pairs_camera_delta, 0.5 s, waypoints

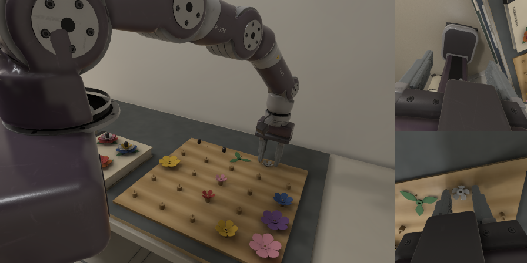R 214 82 808, -5 90 44, 87 25 -42, 38. L -479 -60 517, -4 90 44, 92 -14 36, 94. Base. Camera 469, 4 -90 -44

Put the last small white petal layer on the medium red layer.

R: position x=+0 y=+7 z=+4 rotation rx=+0.1 ry=+0.0 rz=-0.1 | L: position x=+0 y=+0 z=+0 rotation rx=+0.1 ry=+0.0 rz=+0.0 | base forward=+0 left=+0 turn_left=+0.0
